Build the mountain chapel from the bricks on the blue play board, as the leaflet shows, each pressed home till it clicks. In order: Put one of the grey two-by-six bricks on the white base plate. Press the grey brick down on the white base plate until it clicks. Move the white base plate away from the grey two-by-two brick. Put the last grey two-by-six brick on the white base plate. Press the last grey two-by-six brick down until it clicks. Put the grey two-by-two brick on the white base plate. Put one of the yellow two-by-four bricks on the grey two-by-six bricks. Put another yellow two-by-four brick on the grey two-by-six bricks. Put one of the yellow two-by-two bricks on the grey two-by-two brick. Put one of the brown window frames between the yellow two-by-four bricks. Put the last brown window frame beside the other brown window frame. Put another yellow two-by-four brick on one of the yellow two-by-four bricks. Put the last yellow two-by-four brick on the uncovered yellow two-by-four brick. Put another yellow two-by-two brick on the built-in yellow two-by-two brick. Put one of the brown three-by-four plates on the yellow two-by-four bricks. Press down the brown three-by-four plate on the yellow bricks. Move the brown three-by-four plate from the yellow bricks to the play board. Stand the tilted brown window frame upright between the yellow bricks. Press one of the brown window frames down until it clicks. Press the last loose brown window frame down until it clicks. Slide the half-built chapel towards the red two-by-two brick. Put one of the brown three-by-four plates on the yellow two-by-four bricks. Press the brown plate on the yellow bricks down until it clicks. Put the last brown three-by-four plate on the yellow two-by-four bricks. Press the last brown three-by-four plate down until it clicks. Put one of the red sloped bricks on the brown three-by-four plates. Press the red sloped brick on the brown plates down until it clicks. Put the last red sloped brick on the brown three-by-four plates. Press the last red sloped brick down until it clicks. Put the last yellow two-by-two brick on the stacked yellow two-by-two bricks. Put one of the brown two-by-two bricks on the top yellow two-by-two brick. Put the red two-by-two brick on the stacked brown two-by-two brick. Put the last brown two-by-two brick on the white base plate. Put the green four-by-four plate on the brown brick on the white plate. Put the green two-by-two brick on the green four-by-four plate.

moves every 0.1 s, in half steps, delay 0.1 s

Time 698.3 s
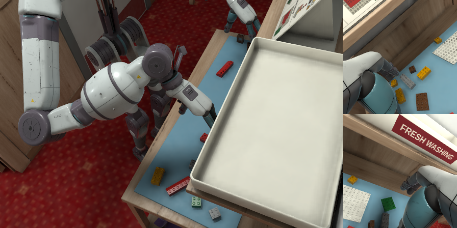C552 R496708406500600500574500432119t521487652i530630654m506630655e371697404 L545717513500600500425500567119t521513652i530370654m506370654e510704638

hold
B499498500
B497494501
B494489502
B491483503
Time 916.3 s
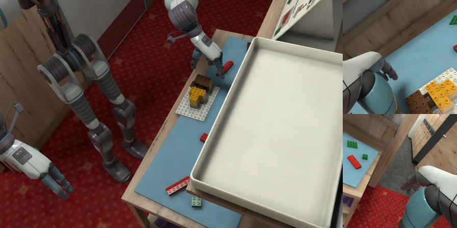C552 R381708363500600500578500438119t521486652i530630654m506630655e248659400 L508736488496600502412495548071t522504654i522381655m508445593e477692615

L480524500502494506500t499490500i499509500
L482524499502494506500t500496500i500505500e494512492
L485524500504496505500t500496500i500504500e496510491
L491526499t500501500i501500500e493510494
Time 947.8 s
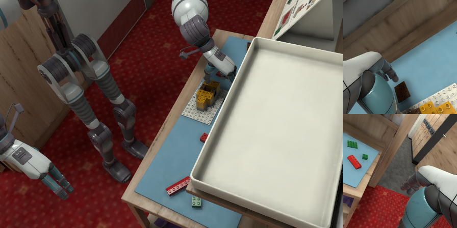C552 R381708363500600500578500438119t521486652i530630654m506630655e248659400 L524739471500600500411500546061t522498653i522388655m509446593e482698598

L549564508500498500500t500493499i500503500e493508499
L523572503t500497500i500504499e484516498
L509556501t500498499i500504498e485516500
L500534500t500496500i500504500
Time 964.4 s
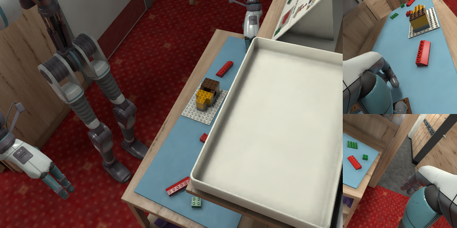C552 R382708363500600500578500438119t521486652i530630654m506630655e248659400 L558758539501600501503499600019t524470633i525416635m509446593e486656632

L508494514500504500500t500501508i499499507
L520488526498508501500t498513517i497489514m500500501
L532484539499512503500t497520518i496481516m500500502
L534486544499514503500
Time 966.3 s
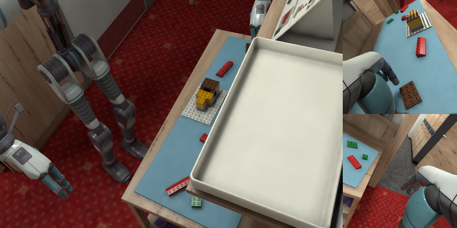C552 R381708363500600500578500438119t521486652i530630654m506630655e248659400 L565753549500600500515500599045t522487652i521397653m509446593e487657631

L484534483
L492532491
L497526497e503510492
L498516501
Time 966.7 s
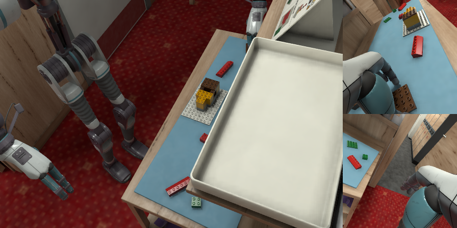C552 R381708363500600500578500438119t521486652i530630654m506630655e248659400 L562760546500600500515500599045t522487652i521397653m509446593e486661629

hold
Lt496500500
hold
L502504499t500500499i501502497
L502514499t502497493i502505491
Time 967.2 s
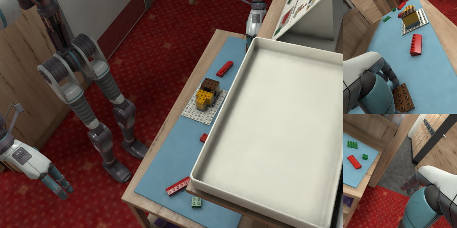C552 R381708363500600500578500438119t521486652i530630654m506630655e248659400 L562761546500600500515500599045t520487652i521397653m509446593e487661629

L502524499t503492486i503508486
L499526498t503488483i503508486
L498522496t502488487i502509491
L502510499498500501500t500496498i499502501
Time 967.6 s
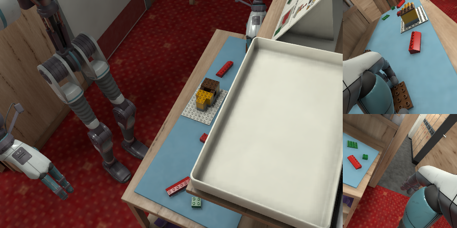C552 R381708363500600500578500438119t521486652i530630654m506630655e248659400 L562765546500600501515499599034t523480639i524406639m509446593e487663628

Lt499496501i499504503m500500498
Lm500500497
Lm500500497
Lm500500497
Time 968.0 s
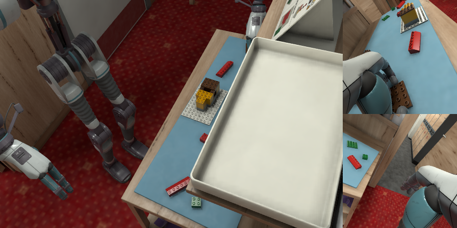C552 R381708363500600500578500438119t521486652i530630654m506630655e248659400 L562765546500600500515500599034t523480638i524406639m509446591e487664627

L501506497
L498492494500496500500
L492474486500492500500
L478462468500482500500i500503499
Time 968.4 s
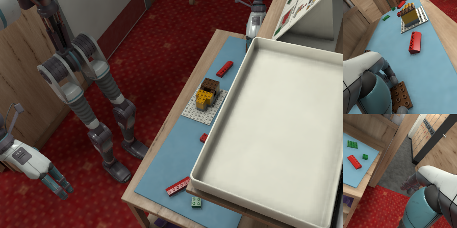C552 R381708363500600500578500438119t521486652i530630654m506630655e248659400 L561764545500600500513500599033t523479638i523406640m509446588e486662629

L462460451500474500500t500496499i501505498
L446464438500468500500t500495499m500500499
L442464429500466500500i501506499
L444468428500466500500
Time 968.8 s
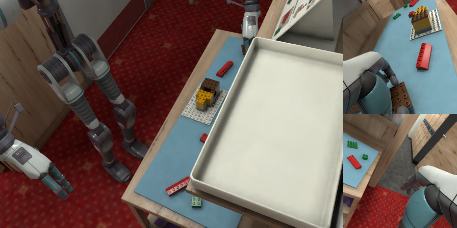C552 R381708363500600500578500438119t521486652i530630654m506630655e248659400 L554756536500600500496500600033t523479638i524406640m509446588e486655633

L447474431500468500500t500493499i501507499m500500498
L447476431498470501500
L447476431498470501500t500492499i501508498e496512500
L444476430497468499500t501491498i501509497m500500499e486542497
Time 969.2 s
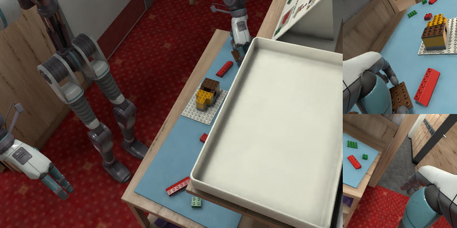C552 R381708363500600500578500438119t521486652i530630654m506630655e248659400 L543750520500600501472499596033t523479638i524406640m509446586e486650635

L440478425499466498500e481566491
L439480422500466500500t500490498i501510497m500500498
L442476418500464500500
L439482417502464499500t500488498i502512497
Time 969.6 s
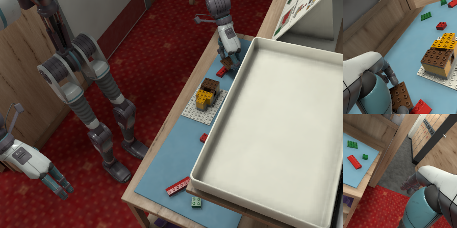C552 R381708363500600500578500438119t521486652i530630654m506630655e248659400 L530745504500600500450500586033t523479638i524406640m509446585e483662632

L438484415501466497500
L436486416501466497500t501487497i502513496m500499499
L436490416502466499500
L437496418503468501500t501486497i502514496m500499498
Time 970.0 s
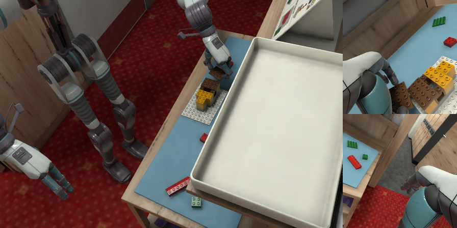C552 R382708363500600500578500438119t521486652i530630654m506630655e248659400 L517741486500600499429501570033t523479639i524406640m509445583e480684620

L445502426503470501500
L455512441502474499500t501484496i502515495m500500498
L468520461502480499500
L481522480502488499500t501483496i502517495
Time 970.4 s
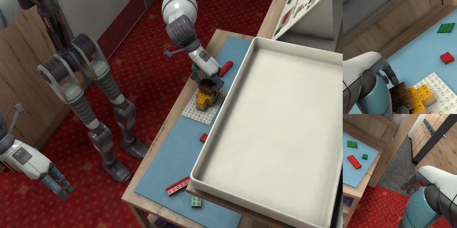C552 R381708363500600500578500438119t521486652i530630654m506630655e248659400 L506741471500600499415500552033t523479639i524406640m509444581e475703600

L492514492
Lt501482496i503518494m500500499
hold
hold
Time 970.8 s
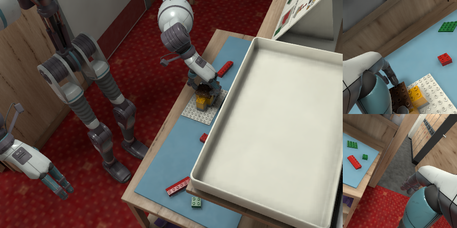C552 R381708363500600500578500438119t521486652i530630654m506630655e248659400 L503744468500600500412500547033t523479639i524406640m509445580e472708596

L502506504497500503500
L505508507492500506500
L506510508489498505500e495490530
L506510508489498505500
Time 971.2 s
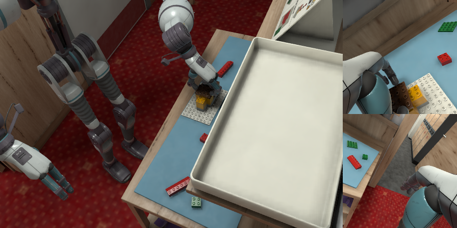C552 R381708363500600500578500438119t521486652i530630654m506630655e248659400 L504745469498600497412499548033t523479639i525406640m509445580e472707598

L503510507t501481495m500499499
L502506504
L501504502
L501504502
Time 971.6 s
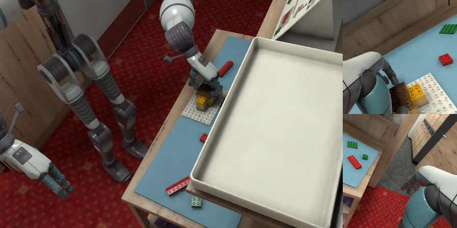C552 R381708363500600500578500438119t521486652i530630654m506630655e248659400 L504747470496600492412500547033t523479639i525406640m509444579e471706602

L501504502
L501506502
L500510500
L500512500
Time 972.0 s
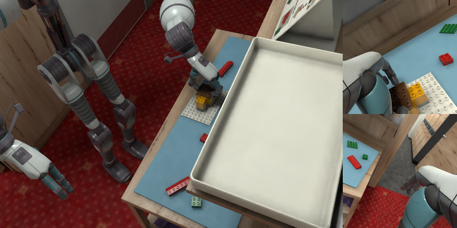C552 R381708363500600500578500438119t521486652i530630654m506630655e248659400 L505747470496600492412500547033t523479639i525406640m509444579e471706602

hold
L500512500
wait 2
L500504500t500491498i501510497
L500498500t500499500i500501500
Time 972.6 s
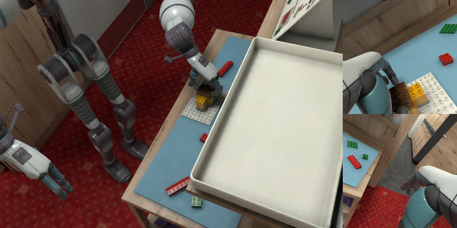C552 R381708363500600500578500438119t521486652i530630654m506630655e248659400 L505748470496600492412500547034t523479639i525406640m509444579e471706602

L500494500t500501501i500500501
L500492500t499501502i500499503
L500490500t498502503i499498503
L500488500t499504506i498496506m500501504
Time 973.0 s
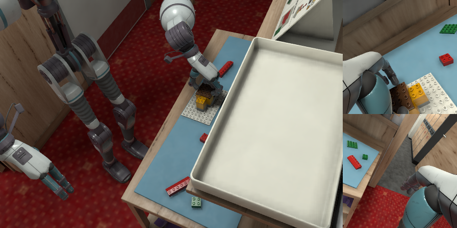C552 R382708363500600500578500438119t521486652i530630654m506630655e248659400 L505747470496600492412500547035t523480640i524406641m509444579e471706602

L500480500t499506510i498494510m500502508
L500472500t500506510i498492510m500502509
L504472498t500506507i499494506m500501508
L509476496499500498500t502502503i500496503m500500506
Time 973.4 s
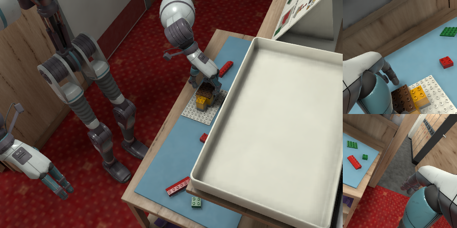C552 R381708363500600500578500438119t521486652i530630654m506630655e248659400 L505742470496600492412500547046t521487651i522396653m509446587e473705601

L518486490501500493500t503501501
L528494484503500488500t502502500
L533498480503500488500t499502500m500500501
L535500479503500488500t497501500
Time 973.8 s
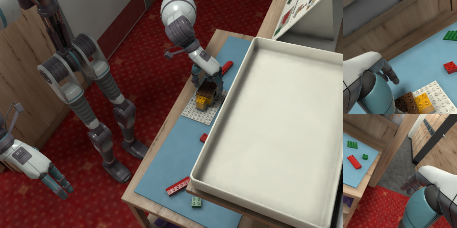C552 R381708363500600500578500438119t521486652i530630654m506630655e248659400 L508739468501600493412504547049t524489653i522394655m509446592e474705599

L525506483502500488500
L516508491501500491500t499500500
L507512497e502500499
L502516499e500498500
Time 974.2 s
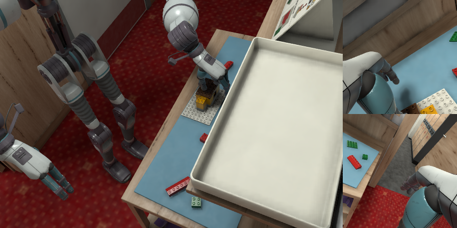C552 R381708363500600500578500438119t521486652i530630654m506630655e248659400 L515740465509599495412510547050t521490653i522394655m509446593e475706594

L500518500
L498518501
L499524503
L501530502
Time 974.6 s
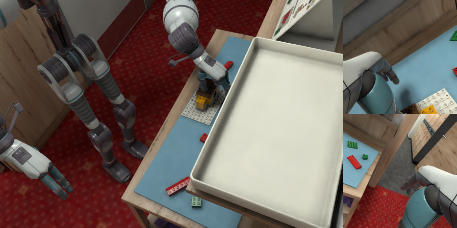C552 R381708363500600500578500438119t521486652i530630654m506630655e248659400 L515741464508600495412510547050t521490653i522394655m509446593e475706594

L501534502
L501538502
L501542502t501501501
L501546502
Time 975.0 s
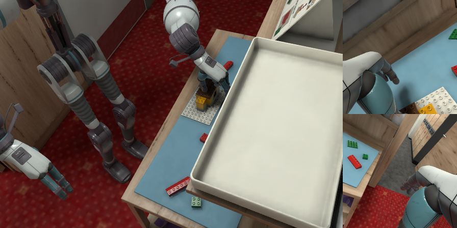C552 R381709363500600500578500438119t521486652i530630654m506630655e248659400 L514742464506600496412507547049t520489652i522394655m509446593e475706594

hold
Lt502502502
L503532503t503504502
L503520503
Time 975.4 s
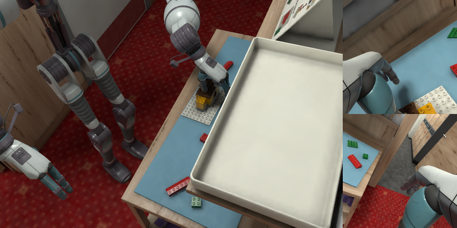C552 R381709363500600500578500438119t521486652i530630654m506630655e248659400 L514743464504600497412505547048t520488653i522394655m509446593e476706593

L503506501t503505501
L501492502t503505500
L498488501t502505500
L498486501t500502499
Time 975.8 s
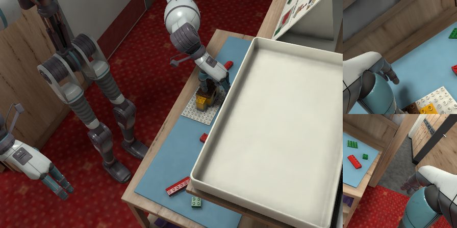C552 R382709363500600500578500438119t521486652i530630654m506630655e248659400 L515742465506600496412507547050t523490654i522394655m509446593e475706594

L498492501t498499499
Lt498498499
hold
hold
